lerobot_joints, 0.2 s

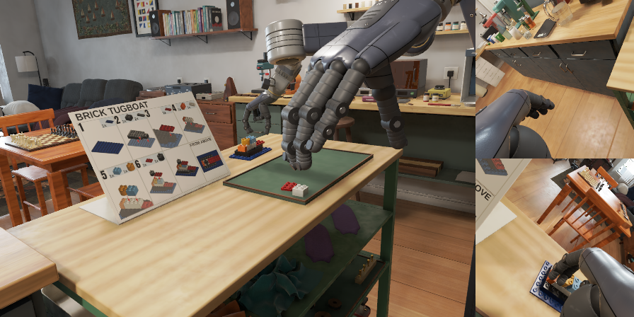R joints 12 88 105 97 -49 -61 -76, 351 -598 117, 0 -1 -100, 66 -75 0, 52, tips 15 13 124, 24 80 125, 6 80 126, -10 41 63, -22 39 58. L joints 25 58 -13 98 22 -116 2, 536 284 296, 0 0 -100, -100 0 0, 96, tips 15 12 123, 21 -106 124, 4 -106 125, -13 -107 122, -28 -104 102. Torso joints 634. Base. Camera 731 606 396, -23 -93 -29, -96 26 -6
{"right_j1.pos": 12.3, "right_j2.pos": 88.4, "right_j3.pos": 105.3, "right_j4.pos": 96.7, "right_j5.pos": -48.9, "right_j6.pos": -60.8, "right_j7.pos": -76.0, "right_grip.pos": 54, "right_thumb_x.pos": 14.6, "right_thumb_y.pos": 12.9, "right_thumb_z.pos": 124.5, "right_index_x.pos": 23.9, "right_index_y.pos": 79.9, "right_index_z.pos": 125.3, "right_middle_x.pos": 6.5, "right_middle_y.pos": 80.1, "right_middle_z.pos": 125.6, "right_ring_x.pos": -9.9, "right_ring_y.pos": 40.7, "right_ring_z.pos": 62.9, "right_little_x.pos": -21.8, "right_little_y.pos": 38.9, "right_little_z.pos": 58.4, "left_j1.pos": 24.9, "left_j2.pos": 58.1, "left_j3.pos": -12.9, "left_j4.pos": 97.7, "left_j5.pos": 21.9, "left_j6.pos": -116.0, "left_j7.pos": 2.2, "left_grip.pos": 100, "left_thumb_x.pos": 15.0, "left_thumb_y.pos": 12.0, "left_thumb_z.pos": 123.1, "left_index_x.pos": 21.1, "left_index_y.pos": -105.7, "left_index_z.pos": 124.2, "left_middle_x.pos": 4.0, "left_middle_y.pos": -106.2, "left_middle_z.pos": 125.3, "left_ring_x.pos": -12.5, "left_ring_y.pos": -106.9, "left_ring_z.pos": 121.5, "left_little_x.pos": -28.1, "left_little_y.pos": -104.4, "left_little_z.pos": 102.2, "t1.pos": 633.6, "forward.pos": 0.0, "left.pos": 0.0, "turn_left.pos": 0.0}

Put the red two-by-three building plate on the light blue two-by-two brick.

{"right_j1.pos": 3.5, "right_j2.pos": 88.0, "right_j3.pos": 107.8, "right_j4.pos": 105.9, "right_j5.pos": -44.7, "right_j6.pos": -61.5, "right_j7.pos": -79.0, "right_grip.pos": 54, "right_thumb_x.pos": 14.7, "right_thumb_y.pos": 13.0, "right_thumb_z.pos": 124.5, "right_index_x.pos": 23.8, "right_index_y.pos": 80.1, "right_index_z.pos": 125.3, "right_middle_x.pos": 6.4, "right_middle_y.pos": 80.2, "right_middle_z.pos": 125.6, "right_ring_x.pos": -9.9, "right_ring_y.pos": 40.7, "right_ring_z.pos": 64.3, "right_little_x.pos": -20.7, "right_little_y.pos": 38.6, "right_little_z.pos": 59.7, "left_j1.pos": 25.1, "left_j2.pos": 56.6, "left_j3.pos": -13.2, "left_j4.pos": 98.3, "left_j5.pos": 21.6, "left_j6.pos": -115.1, "left_j7.pos": 2.0, "left_grip.pos": 100, "left_thumb_x.pos": 15.0, "left_thumb_y.pos": 12.0, "left_thumb_z.pos": 123.1, "left_index_x.pos": 21.1, "left_index_y.pos": -105.7, "left_index_z.pos": 124.2, "left_middle_x.pos": 4.0, "left_middle_y.pos": -106.2, "left_middle_z.pos": 125.3, "left_ring_x.pos": -12.5, "left_ring_y.pos": -106.9, "left_ring_z.pos": 121.5, "left_little_x.pos": -28.1, "left_little_y.pos": -104.4, "left_little_z.pos": 102.2, "t1.pos": 641.2, "forward.pos": 0.0, "left.pos": 0.0, "turn_left.pos": 0.0}
